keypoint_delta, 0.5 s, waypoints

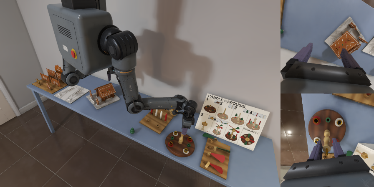R 328 820 704, 0 100 0, 23 0 97, 36. L -192 715 1149, 0 100 0, -96 0 29, 94. Base. Camera 1755, 2 59 80, 100 -4 0

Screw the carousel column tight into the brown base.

R500501500544501514455501486 L500500500 B500500500
